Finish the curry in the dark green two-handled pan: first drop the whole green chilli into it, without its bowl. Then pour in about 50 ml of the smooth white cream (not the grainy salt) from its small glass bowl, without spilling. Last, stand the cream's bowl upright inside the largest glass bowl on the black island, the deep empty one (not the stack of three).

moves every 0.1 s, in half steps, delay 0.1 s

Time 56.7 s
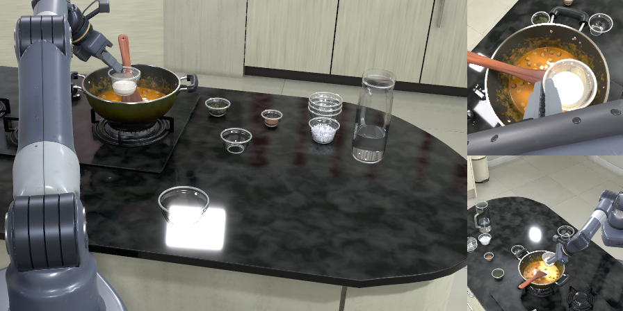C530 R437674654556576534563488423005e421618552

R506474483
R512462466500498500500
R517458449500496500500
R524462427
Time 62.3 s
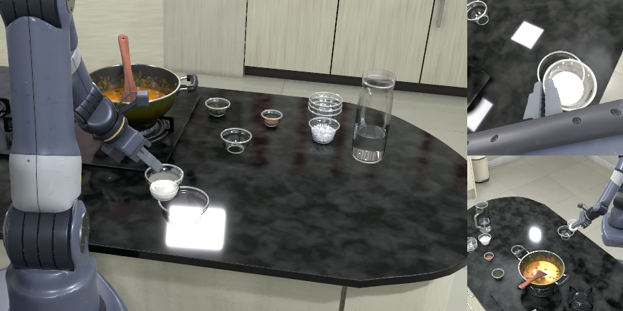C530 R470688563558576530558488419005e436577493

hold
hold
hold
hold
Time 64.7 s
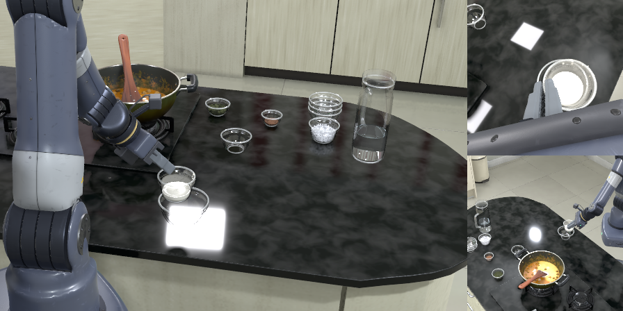C530 R476692566558576530558488419005e438579499

R514538503
R506538501
R500534498
R498528498
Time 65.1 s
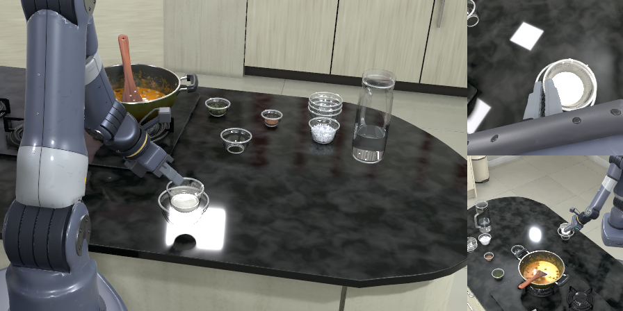C530 R480700567558576530558488419005e440582509

R500524498
R500518498
R500510498
R500506498
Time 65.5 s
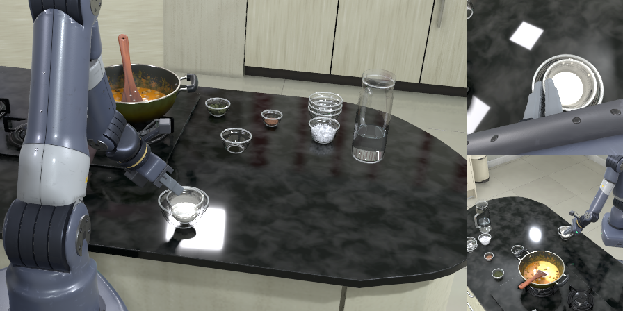C530 R480706567558576529558488419005e441584515

R500504498
hold
hold
hold
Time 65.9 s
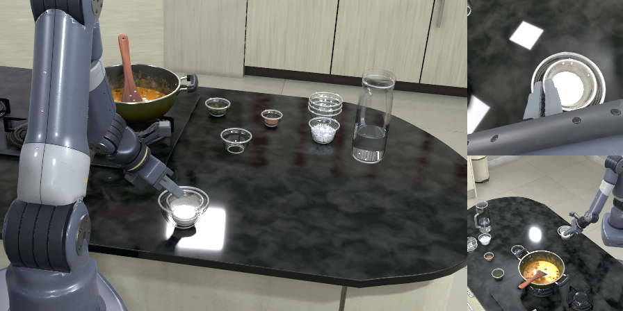C530 R480707567558576529558487419005e441585516

hold
hold
hold
hold
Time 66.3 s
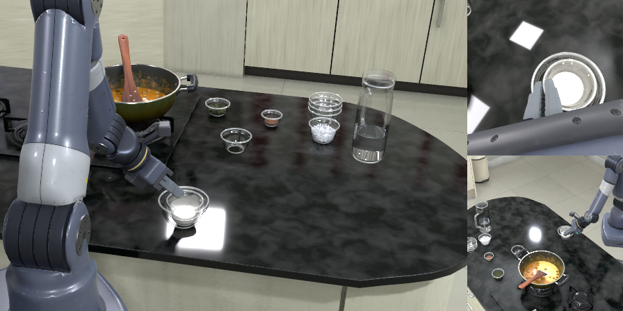C530 R480707567558576529558487419005e441585516

hold
hold
hold
hold
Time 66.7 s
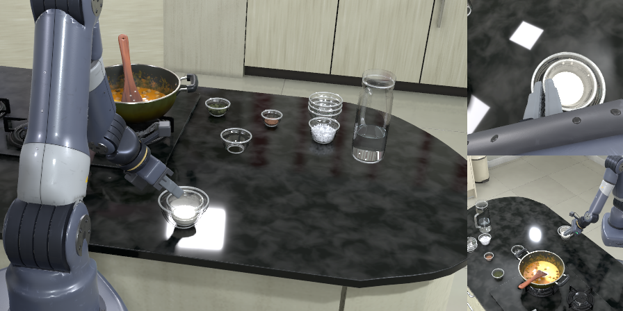C530 R480707567558576529558487419005e441585516

hold
hold
hold
hold
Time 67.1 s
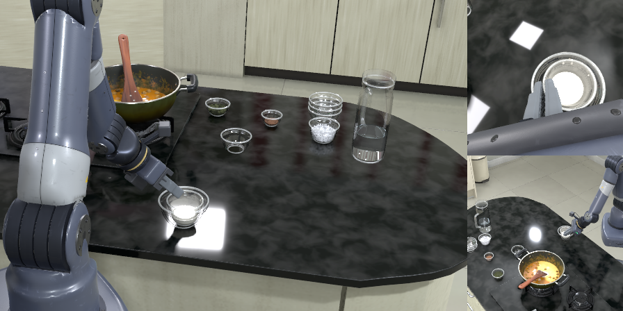C530 R480707567558576529558487419005e441585516

hold
hold
hold
hold
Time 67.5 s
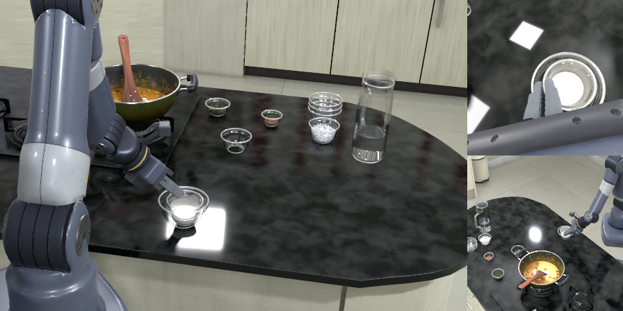C530 R480707567558576529558487419005e441585516

hold
hold
hold
hold
